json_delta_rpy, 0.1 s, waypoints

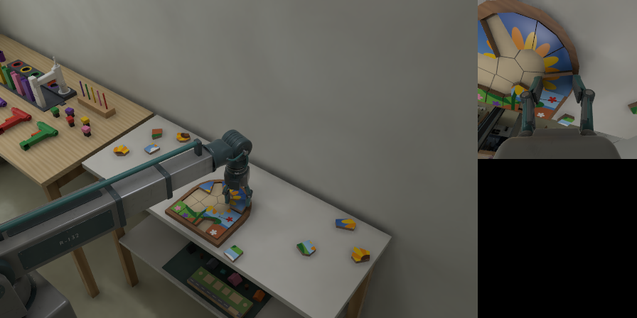R 729 -152 47, 0 0 -100, 47 -88 0, 53. Base. Camera -45 -809 1116, 57 48 -66, 63 -78 -2

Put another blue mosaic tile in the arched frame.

{"arm": {"position": {"x": 0.7, "y": -0.2, "z": -0.4}, "rotation": {"roll": -0.1, "pitch": -0.1, "yaw": -0.4}, "grip": 0.51}, "base": {"forward": 0.0, "left": 0.1, "turn_left": 0.0}}
